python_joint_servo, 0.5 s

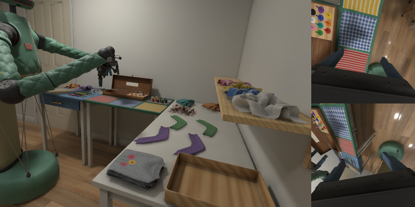R joints 39 45 -26 105 -85 98 56, 728 -271 1054, -11 61 -79, -25 -78 -57, 110. L joints 71 41 -69 110 -112 92 34, 780 120 1060, 22 -8 -97, -50 -87 -4, 110. Torso joints 753. Base. Camera 876 -1494 1213, 19 95 -25, 98 -17 8
right.servo_j([0.677, 0.793, -0.460, 1.836, -1.484, 1.707, 0.976])
right.gripper.move(0.110)
left.servo_j([1.232, 0.710, -1.208, 1.915, -1.948, 1.603, 0.592])
left.gripper.move(0.110)
torso.move(0.753)
base.move(0.000, 0.000, 0.000)

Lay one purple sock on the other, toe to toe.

right.servo_j([0.767, 0.757, -0.622, 1.947, -1.836, 1.719, 0.982])
left.servo_j([1.192, 0.716, -1.206, 1.966, -2.046, 1.608, 0.856])
